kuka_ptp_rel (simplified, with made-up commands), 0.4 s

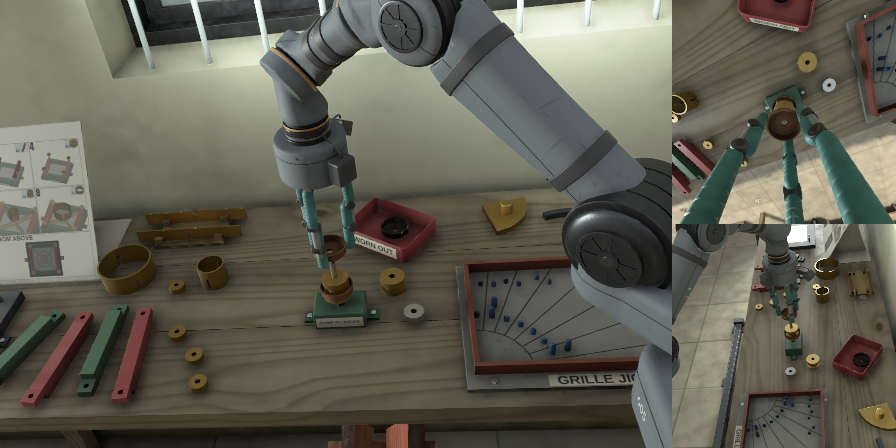R joints 52 -14 45 80 -18 64 -164, 505 -396 978, 0 -1 -100, -95 -32 0, 51. Torso joints 822. Camera 349 396 1626, 14 -79 -60, -99 -7 -13

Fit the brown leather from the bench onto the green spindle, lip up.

PTP_REL {A1 0.05, A2 -0.04, A3 0.48, A4 0.37, A5 0.31, A6 -1.03, A7 0.32}
GRIP(47.6)
